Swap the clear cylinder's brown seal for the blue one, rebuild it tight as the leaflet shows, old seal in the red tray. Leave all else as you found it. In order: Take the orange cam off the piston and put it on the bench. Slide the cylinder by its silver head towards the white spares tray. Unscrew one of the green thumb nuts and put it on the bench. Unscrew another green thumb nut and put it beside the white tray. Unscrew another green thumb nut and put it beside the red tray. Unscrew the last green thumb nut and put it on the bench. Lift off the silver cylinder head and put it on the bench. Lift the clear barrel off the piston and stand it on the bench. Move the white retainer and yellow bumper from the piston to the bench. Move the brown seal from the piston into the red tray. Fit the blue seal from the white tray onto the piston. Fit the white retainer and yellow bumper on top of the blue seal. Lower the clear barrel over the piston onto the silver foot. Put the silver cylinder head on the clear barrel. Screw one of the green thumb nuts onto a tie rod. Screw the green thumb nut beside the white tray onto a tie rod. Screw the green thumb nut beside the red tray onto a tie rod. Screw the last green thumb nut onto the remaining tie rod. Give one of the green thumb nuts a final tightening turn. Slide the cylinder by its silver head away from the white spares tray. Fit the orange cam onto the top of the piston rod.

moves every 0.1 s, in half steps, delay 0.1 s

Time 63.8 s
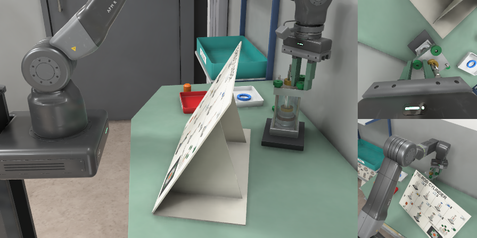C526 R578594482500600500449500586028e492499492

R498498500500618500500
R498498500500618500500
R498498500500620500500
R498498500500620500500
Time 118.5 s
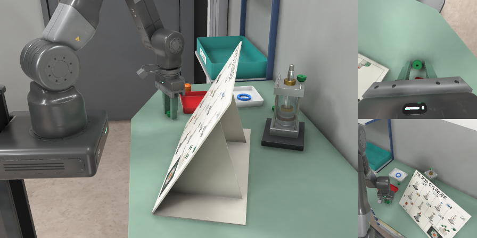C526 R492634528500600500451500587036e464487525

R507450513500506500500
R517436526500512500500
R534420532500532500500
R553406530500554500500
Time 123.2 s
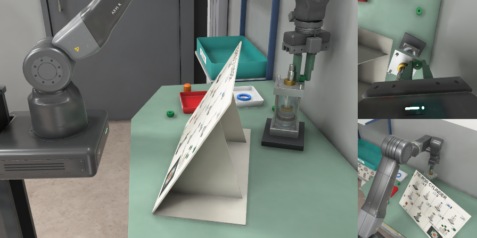C526 R582594496500600500593500536022e495502499

R498498500500380500500
R498498500500380500500
R498498500500382500500
R498498500500382500500
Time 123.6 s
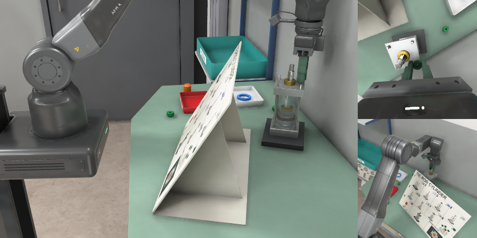C526 R582594496500600500530500595022e495503499

R498498500500380500500
R498498500500380500500
R498498500500380500500
R498498500500380500500
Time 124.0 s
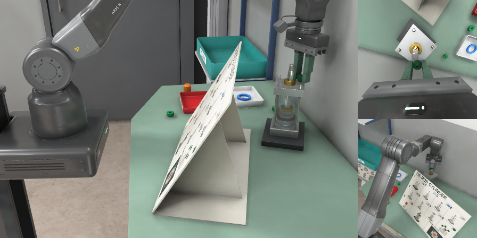C526 R582594496500600500444500583022e495503499

R498498500500380500500
R498498500500380500500
R498498500500382500500
R498498500500382500500
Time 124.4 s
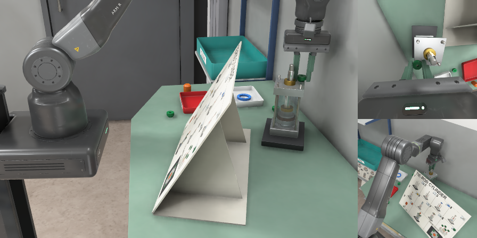C526 R582594496500600500400500508022e495503499

R498498500500384500500
R498498500500406500500
R498498500500434500510
R498498500500460500505
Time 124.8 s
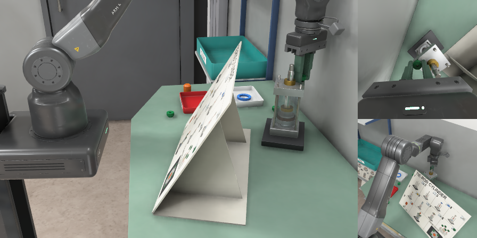C526 R582594496500600500422500437022e495503499

R498498500500488500500
R496498500500540500500
R496498500500592500500
R496498500500616500500
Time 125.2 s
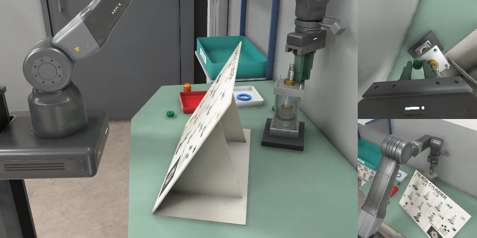C526 R582594496500600500416500445027e495502499

R498498500500620500500
R498498500500620500500
R498498500500620500500
R498498500500618500500
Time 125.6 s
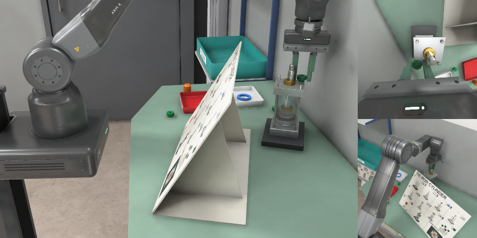C526 R582594496500600500405500532027e495502499

R498500500500618500500
R498500498500620500500
R498498498500620500500
R498498500500620500500
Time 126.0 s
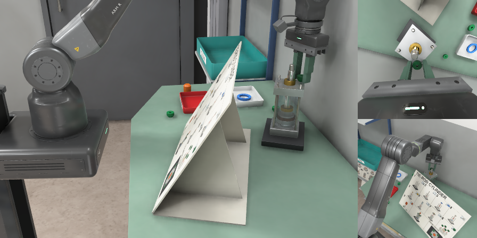C526 R582594496500600500465500594027e495502499

R498498500500620500500
R498498500500618500500
R498498500500618498500
R498498500500620498500
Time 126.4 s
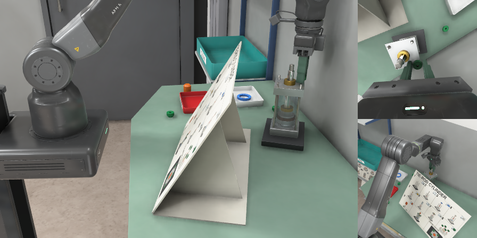C526 R582594496500600500551500586027e495503499

R498498500500620500500
R498498500502620500500
R498500500500614500500
R498498498500592500500
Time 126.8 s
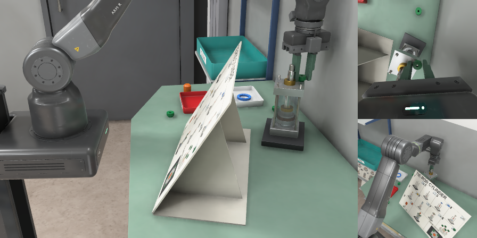C526 R582594496500600500599500513027e495502499

R498498500500566500472
R498498500500540498500
R498498500500512498500
R498498500500460500500
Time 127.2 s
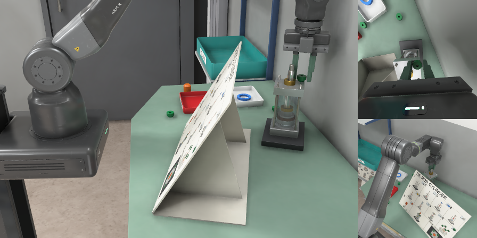C526 R582594496500600500596500471027e495502499

R498498500500408500500
R498498500500384500500
R498498500500380500500
R498498500500380500500
